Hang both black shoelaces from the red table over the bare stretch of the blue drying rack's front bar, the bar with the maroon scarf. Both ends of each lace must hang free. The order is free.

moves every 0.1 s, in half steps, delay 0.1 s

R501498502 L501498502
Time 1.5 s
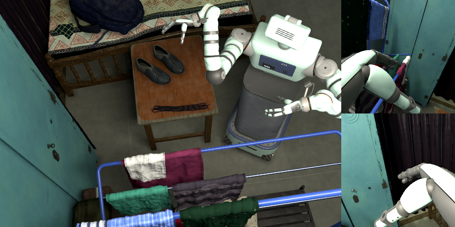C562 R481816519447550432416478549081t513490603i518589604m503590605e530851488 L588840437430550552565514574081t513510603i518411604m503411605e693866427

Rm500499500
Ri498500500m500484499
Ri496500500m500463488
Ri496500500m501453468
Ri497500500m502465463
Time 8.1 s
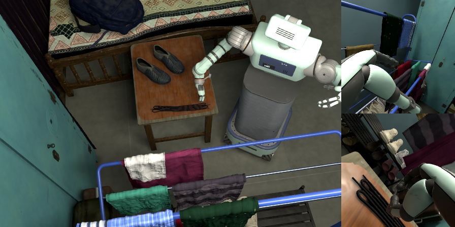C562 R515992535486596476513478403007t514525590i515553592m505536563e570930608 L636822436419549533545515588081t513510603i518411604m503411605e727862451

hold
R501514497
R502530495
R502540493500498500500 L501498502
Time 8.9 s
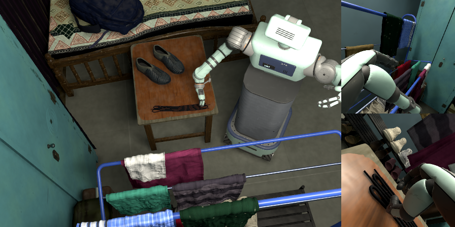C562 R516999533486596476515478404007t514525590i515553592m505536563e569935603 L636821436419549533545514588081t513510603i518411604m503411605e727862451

R501516502
R500508500e495500498
Re494496502
hold
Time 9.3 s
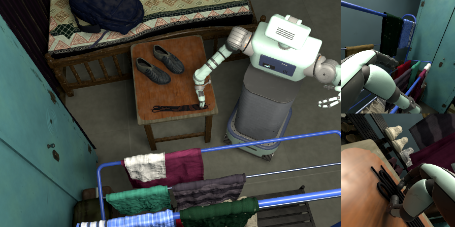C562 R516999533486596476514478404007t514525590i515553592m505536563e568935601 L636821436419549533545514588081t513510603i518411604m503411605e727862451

hold
R498498518
R496498534
R495498543
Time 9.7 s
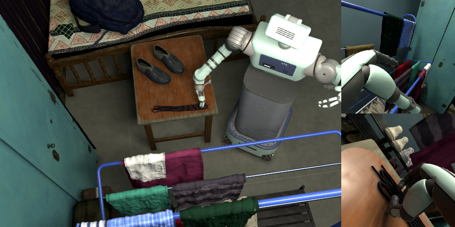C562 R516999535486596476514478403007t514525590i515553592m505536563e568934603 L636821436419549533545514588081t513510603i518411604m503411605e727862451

R495498547
R495498543
R498498533
R499498520
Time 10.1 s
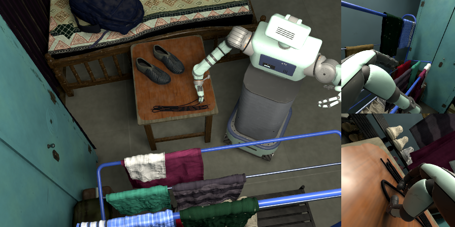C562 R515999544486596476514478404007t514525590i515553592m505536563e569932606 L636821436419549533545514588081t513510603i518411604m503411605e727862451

hold
hold
hold
R500494500502496506500
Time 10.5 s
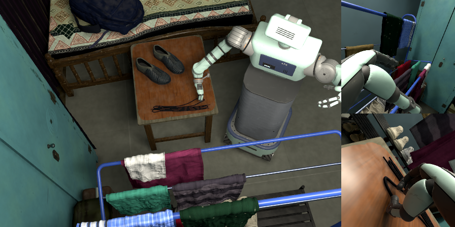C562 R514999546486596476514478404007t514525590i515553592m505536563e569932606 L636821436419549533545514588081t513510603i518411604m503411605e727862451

R500490500505494509500
R501488497509492512500
R504488494511488517500
R508492486514486520500
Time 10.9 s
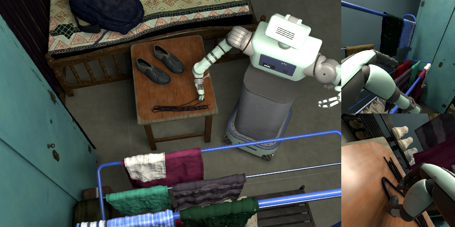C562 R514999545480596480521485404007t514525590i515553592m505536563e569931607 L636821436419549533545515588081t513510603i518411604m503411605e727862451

R505496481517486521500
R504500483514486518500
R504502488510490513500
R503504490506492510500
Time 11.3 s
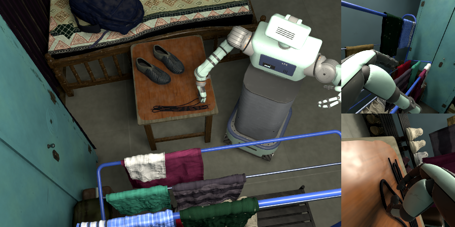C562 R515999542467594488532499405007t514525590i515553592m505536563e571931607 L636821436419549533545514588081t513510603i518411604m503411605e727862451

R502506495505494507500
R501512497
R502514499
R501508502
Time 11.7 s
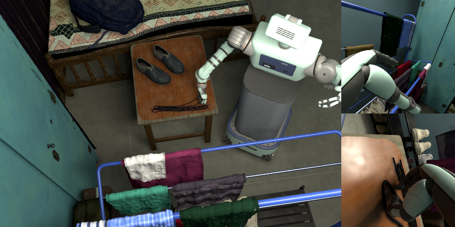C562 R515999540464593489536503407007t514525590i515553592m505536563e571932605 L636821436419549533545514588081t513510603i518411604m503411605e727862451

R501502502
hold
hold
Rt500504500i500495500
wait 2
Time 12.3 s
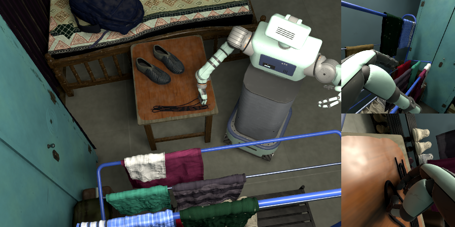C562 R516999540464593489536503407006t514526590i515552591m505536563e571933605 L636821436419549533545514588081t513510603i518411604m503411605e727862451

Rt500503500i500495500
hold
Rt500502500i500495500
Rt500503500i500495500
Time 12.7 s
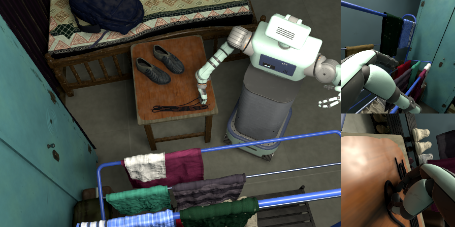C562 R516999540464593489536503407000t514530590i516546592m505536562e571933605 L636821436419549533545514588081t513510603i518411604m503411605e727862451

Rt500503500i500496499
Rt500504500i500496499
Rt500505500i501495499
Rt500500499i500499499
Rt501503498i501496498m500500499
R498498501t501506496i501494496m500500498
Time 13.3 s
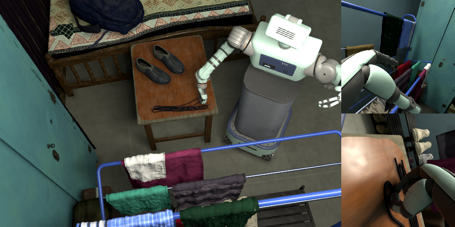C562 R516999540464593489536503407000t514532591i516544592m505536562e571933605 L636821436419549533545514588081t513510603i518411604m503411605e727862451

R499490503t501508496i501493496m500500497
R499480503t501507497i501494497
R500470500t501505498i501496498m500500497e508496505
R500458500t501504498
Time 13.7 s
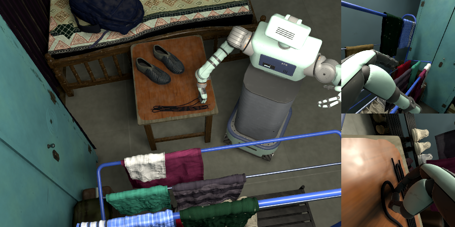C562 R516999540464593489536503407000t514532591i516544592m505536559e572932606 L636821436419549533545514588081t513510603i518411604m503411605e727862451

R501444502m500500497
R501436502
R501436502t501505497m500501498
R500446500i501495497e500486517
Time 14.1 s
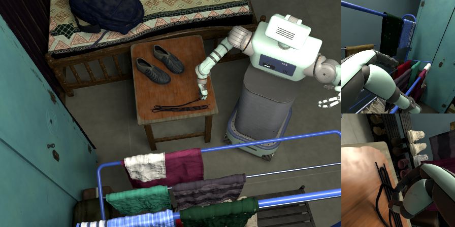C562 R516994540464593490535503407000t515532591i516544592m505536556e573929610 L636821436419549533545515588081t513510603i518411604m503411605e727862451

R498460501t501506497i501494497m500501498
R498476501i501495497
R501490502t500504498i500496498
Rm500500501
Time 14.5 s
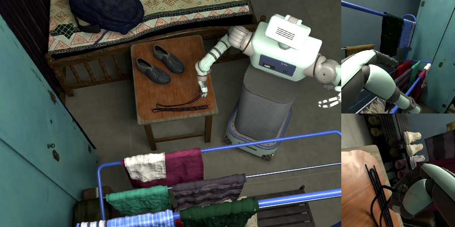C562 R516986540464593489536503407000t515532591i517544592m505538554e572926613 L636821436419549533545514588081t513510603i518411604m503411605e727862451

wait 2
Rm500500501
hold
R500496500
R492486497498502501500
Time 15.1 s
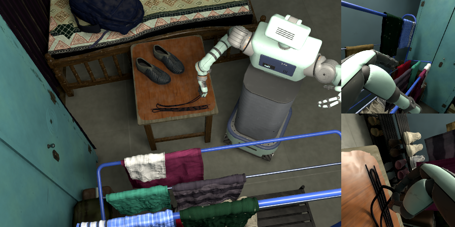C562 R516986540464593489536503407000t514532591i516544592m505537556e572926613 L636821436419549533545514588081t513510603i518411604m503411605e727862451

R484472493494502502500
R476452488490502502500
R465434481488504502500e472494506
R458422475486504501500t501505498e465496503
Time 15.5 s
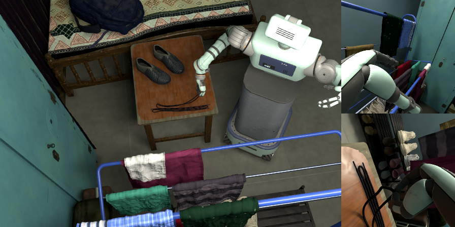C562 R511979538463592485534499406000t514532591i516544592m505537556e569925614 L636821436419549533545514588081t513510603i518411604m503411605e727862451

R453414473484506502500t501505497i501495497
R451410474482506505500t501506497m500500499
R451408474482506505500i501494496m500500498
R452408471482506503500t501507496e449494496
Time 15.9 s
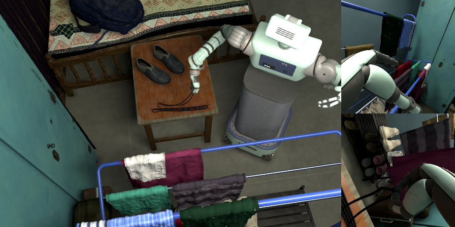C562 R499957530460588475529487405000t514532591i516544592m505537555e557922616 L636821436419549533545514588081t513510603i518411604m503411605e727862451

R452408469482504503500t501508496i501493496e447496491
R456408470482504503500m500500499e445492491
R460408468482506503500e444490489
R465406466481506501500e446490487
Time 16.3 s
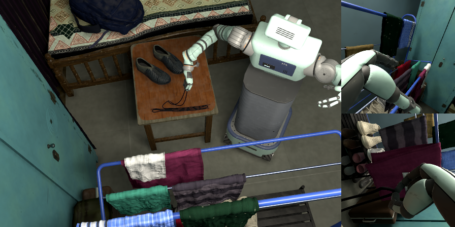C562 R490939524458584466527476407000t514532591i516544592m505537553e547921614 L636821436419549533545514588081t513510603i518411604m503411605e727862451

R473402463480504499500e444488483
R480402460480504497500
R486404458479504495500
R494404457479502495500
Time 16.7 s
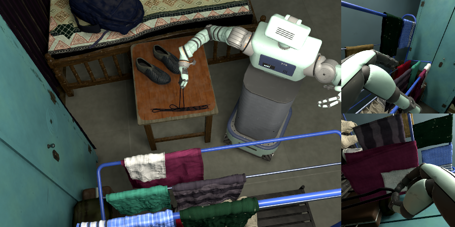C562 R485918514458580456523462410000t514532591i516544592m505537553e534918611 L635821436419549533545515588081t513510603i518411604m503411605e727862451

R502404454478502493500e448486471
R508406454477502492500e450490466
R514408454477500492500
R518408452479498491500
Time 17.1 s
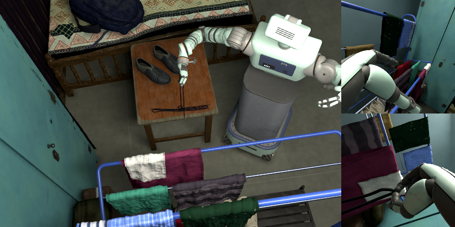C562 R486894502463573443519445418000t514532591i516544592m505537553e519912603 L635821436419549533545514588081t513510603i518411604m503411605e727862451

R520408452479500491500
R522408451477500490500
R522408451477500490500e450474449
R522408451479500491500e450472444
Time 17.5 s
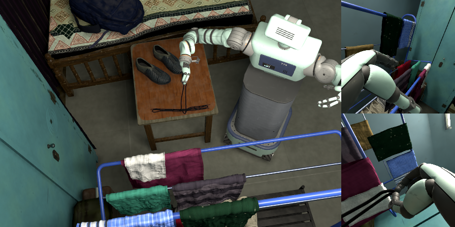C562 R490877492468567433514434427000t514532591i516544592m505537553e510906597 L635821436419549533545515588081t513510603i518411604m503411605e727862451

R522408451479498489500e453464445
R522408453479498489500e456460448
R521410453477500490500
R520408452477500490500
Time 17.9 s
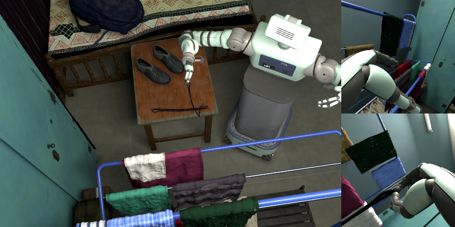C562 R495856480474558423509422438000t514532591i516544592m505537553e499898585 L635821436419549533545514588081t513510603i518411604m503411605e727862451

R522408451479500489500
R522410453479500491500e472452434
R522410453477500492500e477458425
R525410449479498489500e481460417
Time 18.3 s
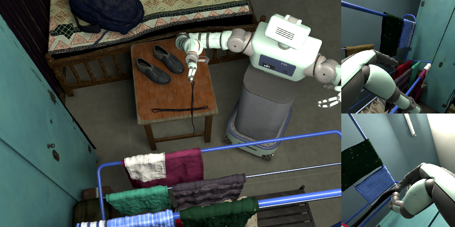C562 R500836468478547415502413451000t514532591i516544592m505537553e492886571 L635821436419549533544515588081t513510603i518411604m503411605e727862451

R527412447479498489500
R527414447479498489500
R530416445478498487500
R534418444480498486500
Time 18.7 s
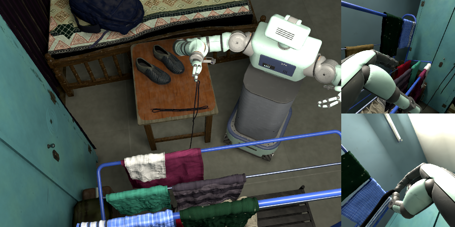C562 R506814454484534407493406467000t514532591i516544592m505537553e489875546 L635821436419549533544514588081t513510603i518411604m503411605e727862451

R539422440482498488500
R544428436482496488500
R549434434482496488500
R557444431486494486500
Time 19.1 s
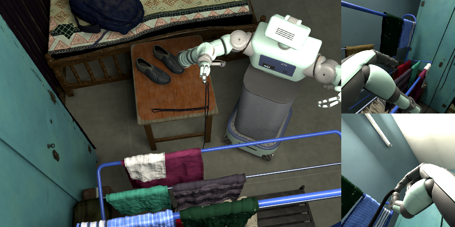C562 R514800442488524404485404478000t514532591i516544592m505537553e493870528 L636821436419549533544514588081t513510603i518411604m503411605e727862451

R564458428488492485500
R571474428492492484500
R575490428496490484500
R578498429497490486500
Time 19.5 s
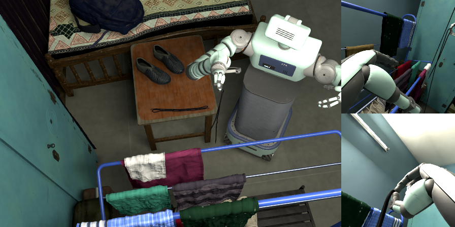C562 R529792425496519402474405483000t514532591i516544592m505537553e505866506 L636821436419549533544514588081t513510603i518411604m503411605e727862451

R575498434497490486500
R567498442499490487500
R559498447500492489500
R552498456498494490500e546492469
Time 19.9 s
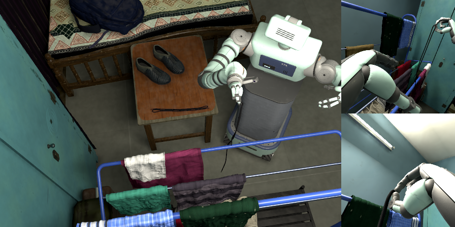C562 R545792410506518402466408481000t514532591i516544592m505537553e520866492 L636821436419549533545514588081t513510603i518411604m503411605e727862451

R545498461496494491500
R539498463499494492500t501506497i501495497
R540500465501494491500t501504498i501496498
R541510467503496490500m500500501
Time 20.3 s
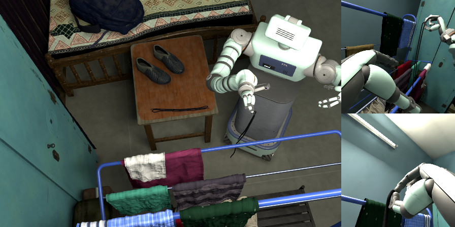C562 R556792400511517402461410480000t514532591i516544592m505537553e530863485 L636821436419549533545514588081t513510603i518411604m503411605e727862451

R537522468505498492500m500500502
R526540477510500494500
R515556488515504494500m500500502
R506562498519506495500e507530497
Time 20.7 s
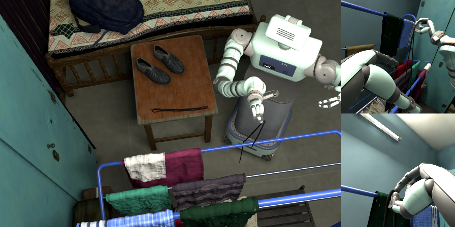C562 R564801393513524404455415473000t515532591i516544592m505537555e539867481 L636821436419549533545514588081t513510603i518411604m503411605e727862451

R501566502521506494500e502530499
R500572504522506496500t500505497e504536500
R500580504525506497500e508540499
R501588504526508494500i501495497e503538503
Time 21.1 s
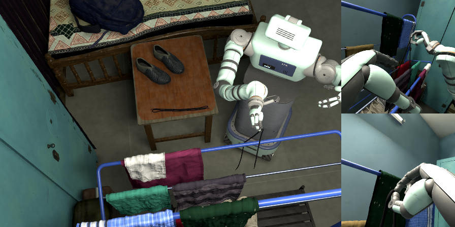C562 R564819393509540409451422461000t515532591i516544592m505537556e540875482 L636821436419549533545515588081t513510603i518411604m503411605e727862451

R500596504528510494500t501506497m500500499e496534506
R500600504530510495500i501494496m500500498e500534504
R500600504532510494500t501507496e498528505
R499598503532510494500t500508496i500493496m500500498e500526504
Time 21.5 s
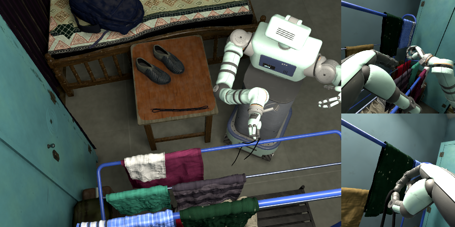C562 R564840394505556417445433451000t515532591i517544592m505537554e539882483 L636822436419549533545514588081t513510603i518411604m503411605e727862451

R499598503530508495500e496522506
R500600504530508495500t501508496e500524506
R500600504532510494500e504522505
R499602503532510494500e503518503
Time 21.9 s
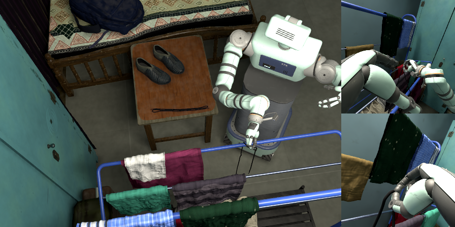C562 R564863394503573432439448441000t514532591i516544592m505537553e539888484 L636821436419549533545515588081t513510603i518411604m503411605e727862451

R499598503530508495500m500501500e501514504
R499588503528508495500e501508504
R499576503524508495500e504508500
R499556503518506495500e502502499
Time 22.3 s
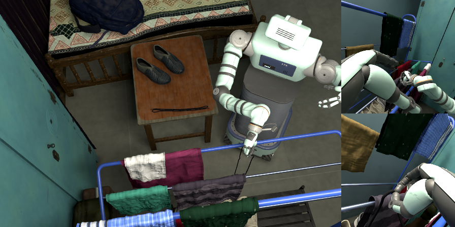C562 R564888395502588452432465435000t514532591i516544592m505538553e539892485 L636821436419549533545514588081t513510603i518411604m503411605e727862451

R499536503512504498500t501507496i501494496e496492500
R499514503t501506497e496490500
R500500504t501504498i501496498
Rm500499502
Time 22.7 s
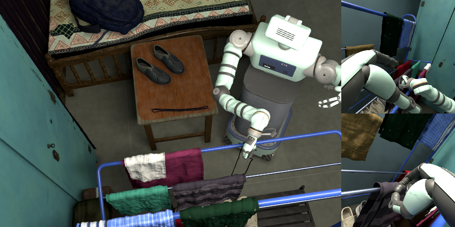C562 R564893395502590456431470435000t514532591i516544592m505538553e539891485 L636821436419549533545514588081t513510603i518411604m503411605e727862451

hold
Rm500499502
hold
Rm500500501
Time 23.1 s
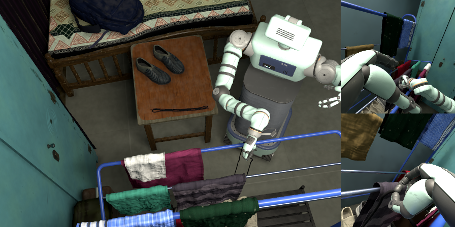C562 R564893395502590456431470435000t514532591i516544592m505537555e539891485 L636821436419549533545514588081t513510603i518411604m503411605e727862451

R498496505
hold
hold
hold
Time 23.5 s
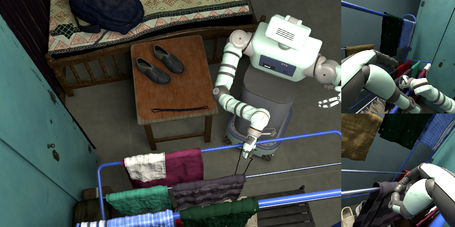C562 R564893395502590456431470435000t514532591i516544592m505537556e538891485 L636821436419549533545514588081t513510603i518411604m503411605e727862451

hold
hold
hold
hold
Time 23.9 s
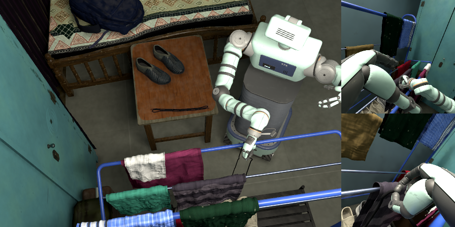C562 R564893395502590456431470435000t515532591i516544592m505537556e538891485 L636821436419549533545514588081t513510603i518411604m503411605e727862451

hold
hold
hold
hold
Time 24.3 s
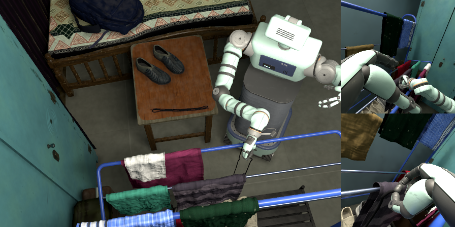C562 R564893395502590456431470435000t515532591i516544592m505537556e539891485 L636821436419549533545514588081t513510603i518411604m503411605e727862451

hold
hold
hold
hold
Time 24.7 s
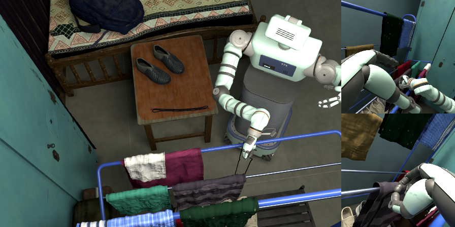C562 R564893395502590456431470435000t515532591i516544592m505537556e539891485 L636821436419549533545514588081t513510603i518411604m503411605e727862451

hold
hold
hold
hold
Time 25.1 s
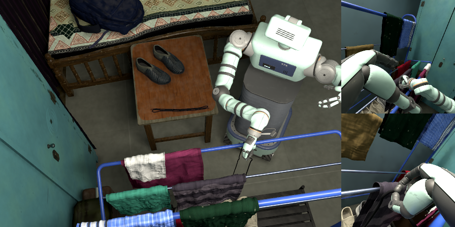C562 R564893395502590456431470435000t514532591i516544592m505537556e538891485 L636821436419549533545514588081t513510603i518411604m503411605e727862451

hold
hold
hold
hold
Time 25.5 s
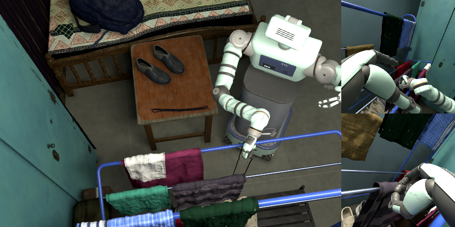C562 R564893395502590456431470435000t514532591i516544592m505537556e539891485 L636821436419549533545514588081t513510603i518411604m503411605e727862451

hold
hold
hold
hold
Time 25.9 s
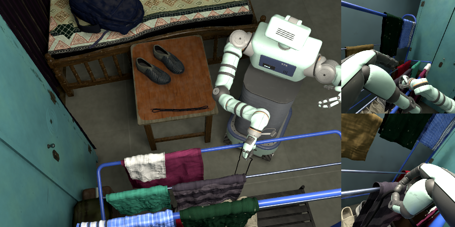C562 R564893395502590456431470435000t515532591i516544592m505537556e539891485 L636821436419549533545514588081t513510603i518411604m503411605e727862451

hold
hold
hold
hold
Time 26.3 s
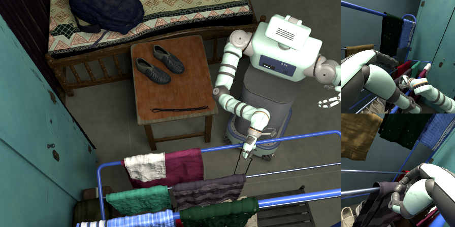C562 R564893395502590456431470435000t515532591i516544592m505537556e539891485 L636821436419549533545514588081t513510603i518411604m503411605e727862451

hold
hold
hold
hold
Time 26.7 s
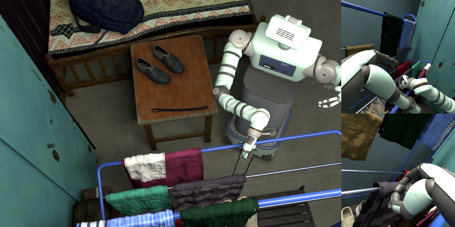C562 R564893395502590456431470435000t515532591i516544592m505537556e539891485 L636821436419549533545514588081t513510603i518411604m503411605e727862451

hold
hold
hold
hold
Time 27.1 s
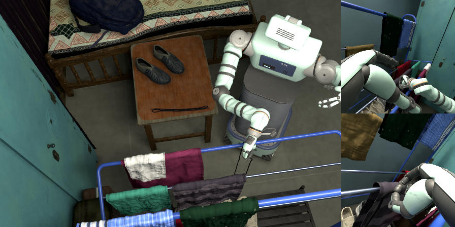C562 R564893395502590456431470435000t515532591i516544592m505537556e539891485 L636821436419549533545514588081t513510603i518411604m503411605e727862451

hold
hold
hold
hold
